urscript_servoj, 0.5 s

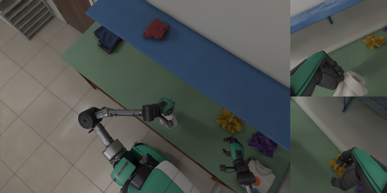R joints 107 81 -79 131 81 -55 32, 490 -182 199, 15 16 -98, 88 42 20, 40, tips 15 20 124, 21 74 125, 4 74 125, -13 74 121, -28 77 109. L joints 141 78 -90 129 99 -79 61, 433 189 306, 0 -30 -95, -100 1 0, 0, tips 17 -36 123, 22 -49 125, 4 -45 124, -12 -47 121, -28 -49 109. Torso joints 163. Base. Camera 218 193 1219, 21 17 -96, 60 -80 0
servoj([1.8716, 1.4051, -1.3842, 2.2859, 1.4122, -0.9588, 0.5542]) # right
rq_move(149) # right
set_thumb([0.015, 0.020, 0.124]) # right
set_index([0.021, 0.074, 0.125]) # right
set_middle([0.004, 0.074, 0.125]) # right
set_ring([-0.013, 0.074, 0.121]) # right
set_little([-0.028, 0.077, 0.109]) # right
servoj([2.4669, 1.3534, -1.5744, 2.2470, 1.7252, -1.3725, 1.0564]) # left
rq_move(255) # left
set_thumb([0.017, -0.036, 0.123]) # left
set_index([0.022, -0.049, 0.125]) # left
set_middle([0.004, -0.045, 0.124]) # left
set_ring([-0.012, -0.047, 0.121]) # left
set_little([-0.028, -0.049, 0.109]) # left
set_torso([0.163])
set_base([0.000, 0.000, 0.0000])

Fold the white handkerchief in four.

servoj([2.3947, 1.2588, -1.6032, 2.3607, 1.5961, -1.3281, 1.2392]) # left
set_thumb([0.020, -0.072, 0.103]) # left
set_index([0.018, -0.026, 0.113]) # left
set_middle([0.005, -0.036, 0.119]) # left
set_ring([-0.013, -0.047, 0.121]) # left
set_little([-0.028, -0.050, 0.109]) # left
set_base([0.000, 0.000, 0.0001])
